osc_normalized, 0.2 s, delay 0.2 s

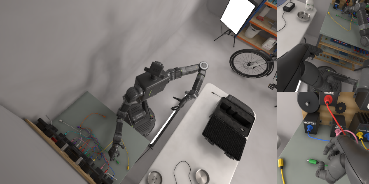R 382 -591 65, 52 9 -85, 18 -98 0, 10, tips 17 29 107, 18 65 108, 6 43 74, -10 40 66, -22 39 59. L 235 134 258, -63 -41 -66, -71 65 27, 96, tips 15 12 123, 21 -106 124, 4 -106 125, -13 -107 122, -28 -104 102. Base. Camera 539 -696 1720, -35 35 -87, 53 84 13

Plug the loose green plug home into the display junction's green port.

[0.002, 0.004, -0.023, -0.001, 0.001, 0.005, 0.79, 0.000, 0.000, 0.000, 0.000, 0.000, 0.000, 0.000, 0.000, 0.000, 0.000, 0.000, 0.000, 0.000, 0.000, 0.000, 0.000, 0.000, 0.000, 0.000, 0.000, 0.000, -1.00, 0.000, 0.000, 0.000, 0.000, 0.000, 0.000, 0.000, 0.000, 0.000, 0.000, 0.000, 0.000, 0.000, 0.000, 0.000, 0.000, 0.000, 0.000]
